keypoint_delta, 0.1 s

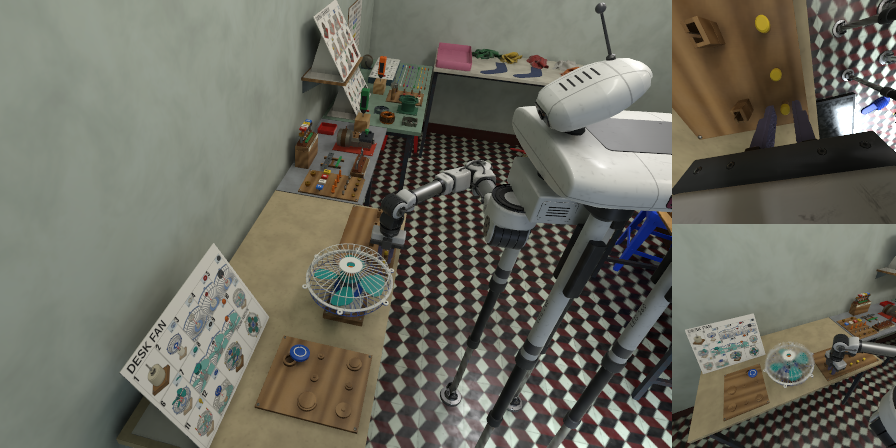R 223 1010 1134, -1 100 0, 97 1 -23, 23. Base. Camera 1044, 3 61 79, 100 -5 0

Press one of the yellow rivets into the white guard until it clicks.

R500500500523501495478500505
